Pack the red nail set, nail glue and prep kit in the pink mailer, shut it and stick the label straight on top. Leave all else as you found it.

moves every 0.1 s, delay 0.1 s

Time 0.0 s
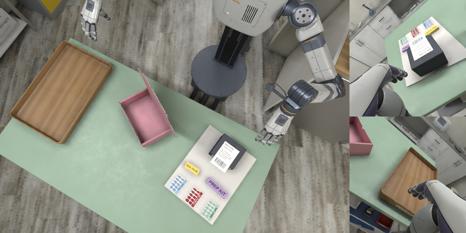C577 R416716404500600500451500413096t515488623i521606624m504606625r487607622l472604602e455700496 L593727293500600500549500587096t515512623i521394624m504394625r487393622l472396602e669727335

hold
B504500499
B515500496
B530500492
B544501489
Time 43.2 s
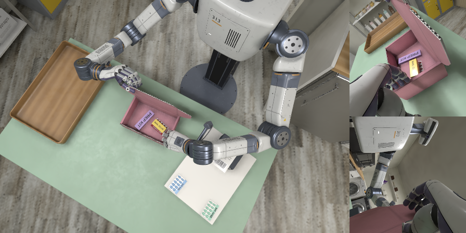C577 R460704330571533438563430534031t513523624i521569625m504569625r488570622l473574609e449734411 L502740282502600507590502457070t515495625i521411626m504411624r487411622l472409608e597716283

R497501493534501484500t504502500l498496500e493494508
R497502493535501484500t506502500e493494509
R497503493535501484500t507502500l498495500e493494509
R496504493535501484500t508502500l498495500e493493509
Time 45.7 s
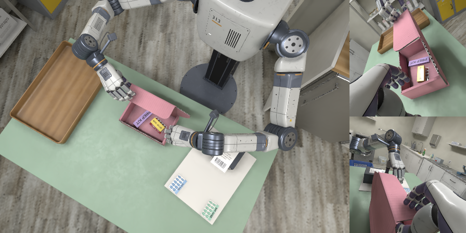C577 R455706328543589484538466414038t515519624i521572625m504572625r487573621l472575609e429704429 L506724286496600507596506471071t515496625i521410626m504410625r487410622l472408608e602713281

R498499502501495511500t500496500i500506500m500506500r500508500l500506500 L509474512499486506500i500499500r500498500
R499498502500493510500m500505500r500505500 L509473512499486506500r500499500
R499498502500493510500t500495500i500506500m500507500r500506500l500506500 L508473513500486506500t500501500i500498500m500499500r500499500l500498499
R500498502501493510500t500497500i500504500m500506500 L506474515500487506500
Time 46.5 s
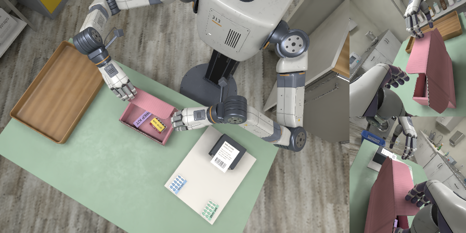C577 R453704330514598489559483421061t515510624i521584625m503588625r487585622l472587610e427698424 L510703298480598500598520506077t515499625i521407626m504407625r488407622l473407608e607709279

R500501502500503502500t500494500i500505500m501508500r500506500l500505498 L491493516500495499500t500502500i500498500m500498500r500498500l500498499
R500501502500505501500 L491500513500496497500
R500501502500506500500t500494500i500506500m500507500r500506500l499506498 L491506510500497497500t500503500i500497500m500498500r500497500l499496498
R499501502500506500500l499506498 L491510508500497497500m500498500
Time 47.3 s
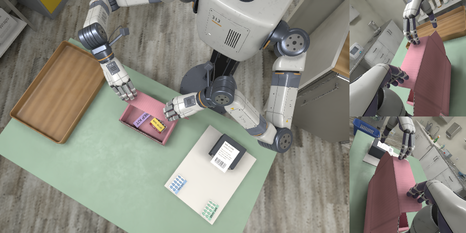C577 R452704332507599489551487415087t515497624i521597625m504603625r487597622l473595607e427697428 L503704308486599499598514517086t515504625i521403626m504403625r488403622l473406607e593707279

R498518498495499496500t500499500m500498500r500501500 L499519497499502506500i500499500m500499500r500499500
R498520497494498495500m500497500 L499522496499502507500
R497518495494494496500t501502500i500497500m500496500r500498500l500498501 L497519495500506506500t500498500i500501500m500501500r500502500l499498499e524514506
R497513493496487496500m500495500 L496515494500514504500t500492501i501505501m500503500
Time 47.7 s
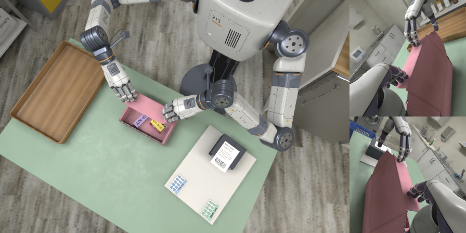C577 R452710331512598482550479416090t514496624i520599625m504602625r487598622l473598606e428698433 L502709307478598497596522516088t515504625i520400625m504402625r488402622l473405607e598713281

R497507491498482497500t500505500i501494500m500495500r500496500l500497502 L495511492501519502500t500491501i501507501m500504500r500505500l500501500
R497505490499480498500m500495500r500496500 L494508492501520502500t500495501i502506501m500502500
R498502491498482498500t499506500i501494500m500495500r500496500l500497501 L494505493501517502500
R499501492498484497500m500495500r500496500l500497501 L494504495501515502500t500498500i501506501m500502500r500503500l499499500
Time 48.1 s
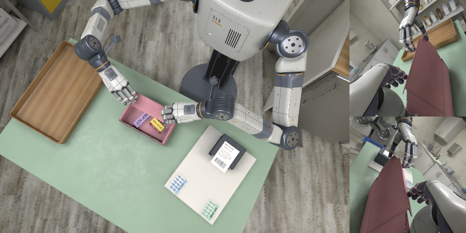C577 R451713328520596481564472429082t516498624i520595625m504596625r487595622l473595607e429703427 L500712304472596503596528495078t515496626i519402625m504405625r488406622l473409608e605714282

R500501492498486497500t498508501i501494501m500495500r500496500l500495502 L494503497501514503500t500496500
R501500492498487497500t498503501m500495500r500496500 L494503497502513503500t499495500i501505501m500503500
R503500492497488496500i501493500m500495500r500496500l500495501 L493502498502512504500t499493500i502505501r500502500
R503500492497489495500t497502500i501495500m500495500r500495500 L492502499502511505500t499491500i502505501m500503500l500501500
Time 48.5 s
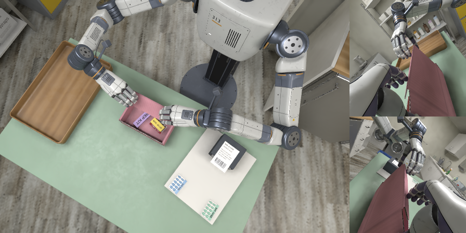C577 R451713325528594483575467443075t518500624i520589625m504590625r487590622l473590609e430706418 L498712303468594510592533479075t517497626i519407626m504407625r488409622l473408608e606715282

R504500493497491495500t497501500i501495500m500495500r500495500l500495500 L492502500502509505500t499489500i502504500
R504500494498492495500i501497500m500495500r500495500 L492502500503508505500t498488500i502504500m500503500r500502500
R505501494498494494500i501495500m500495500r500495500l500495500 L492502501503506505500t498487499i502505500m500503500r500502500l500501501
R504501494498497494500i501496500m500495500r500495500 L492502501503503505500t499486499i501505500m500504500r500503500l500503501
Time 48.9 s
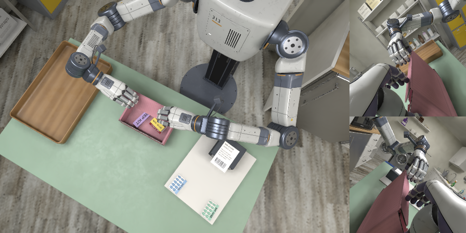C577 R453712323536592483579460454072t517497624i520583625m504584625r487584622l473584609e431708412 L495712302463591517586540469068t517494625i519412626m504410625r488411622l473409608e605717283

R505502495498500494500i501495500m500495500r500495500l499495500 L492501502503500505500t499487499i501506500m500505500r500504500l500504501
R505502496498501494500i500496500m500495500r500496500 L492501503503499505500t499486498i501507499m500506499r500506500l500506500
R505502497498501496500t499509501i500498500m500499500r500496500l500496500 L494501502502499504500t499491499i501505500m500505500r500506500l500506500
Rt499511501i500498500 L496501501t500496499i501502499m500502500r500505500
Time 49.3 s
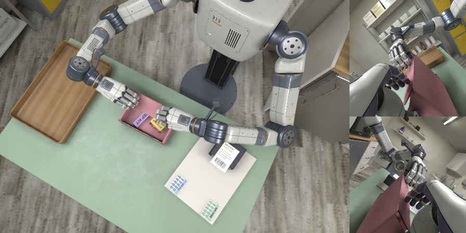C577 R455712321544588481576453456066t516496624i521578625m504578625r487578622l472579609e432710410 L493712303457588521583547470057t515488625i520417626m504416625r488415622l473414609e604720285

Rt500512501i500498500m500500499r500496500l500497500 Lt500498500
R501501499500500499500i500497500m500499500 Lt500494500i500504500m500504500r500505500l500505500
Rm500498500l500498500
Rt500508500i500496500r500498500 Lr500504500
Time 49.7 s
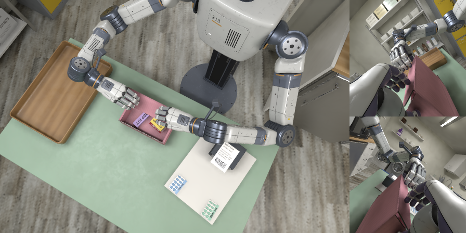C577 R455712320545587480575451455060t516502625i521577625m504577625r487574622l472576609e432711411 L492712303456587522582549471053t515487624i521419625m504418625r488421622l473419609e604721286

Rl500498500
Lt500492499i500505500m500502500r500502500l500502500
Rt500508500i500495500m500498500r500498500l500498500 Lr500502500
hold
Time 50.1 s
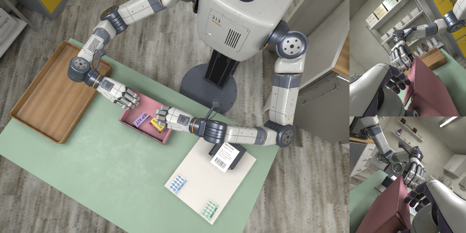C577 R455712320545587480575451455057t516505625i521576625m504576625r487572622l473574609e432711411 L492712303456587522582549471050t515486625i521419625m504422625r488425622l473423609e604721286

Rt500508500i500494499m500497500r500498500l500498500
Lt500492499i500506499m500502500r500502500l499502500
hold
hold
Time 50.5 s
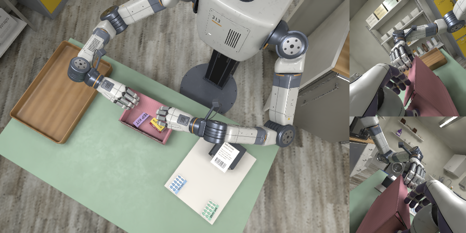C577 R455712320546587480575451455054t516505624i521575625m504573625r487570622l473572609e432711411 L492712303456587522582549471048t515485624i521420626m504424625r488426622l473424609e604721286

hold
hold
R500501501500500501500 L499501500499500499500t500492499i500506500m500501500r500501500l500501500
R498501501500500502500t499508500m500499500r500499500l500499500 L499501500498500498500t500494499i500505500m500499500r500499500l500499500
R498501502i500498500m500501500r500502500l500502500 L499501501498499497500t499498500i500502500m500497500r500495500l500495500
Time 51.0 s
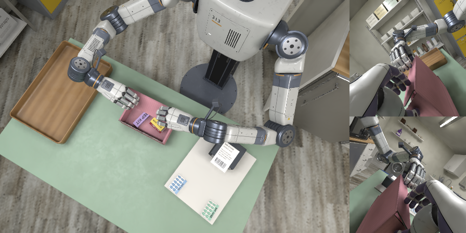C577 R455712320545587480575451455053t516506624i521575625m504573625r487570622l473572609e432711411 L492712303456587522582549471046t516484624i520421625m504425625r488428622l472426609e604721286

R497502502500500502500t499505500i500504500m500507500r500509500l500509501 L498501501498499496500t499505500i501497500m500492500r500490500l500490500
R497502503t500502500i501508500m500511500r500513500l500514500 Lt499507500i501496500m500492500r500489500l501492500
R497502503501501502500i501508500m500510500r500513500l500513500 L498501501498500497500t499506500i501495500l500493500
R497501502501501502500t500498500i501509500m500507500r500509500l500509499 L498501501498499497500t499506500i500494500m500495500r500494500l500495500
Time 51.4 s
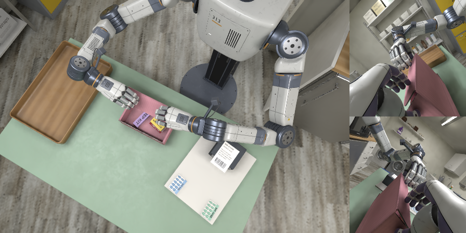C577 R454712321543588480576453455055t515509625i520579625m504578625r487577622l473580610e432710412 L492712303459589519584545471055t515488624i521419625m504419625r488419622l472417609e603719285

R498501502t500497500i501508500m500505500r500507500 L498501501498499497500t499506500i500493500m500495500r500495500l500495500
R498501502500500502500t500495500i500508500m500505500r500505500l500503499 L499501501498500497500t499506500i500493500m500495500r500495500l501498500
R498501502500501503500 L498501501498500496500l501499500
R499502500502502506500i500503500 L497502501497498493500i501498500l500498499
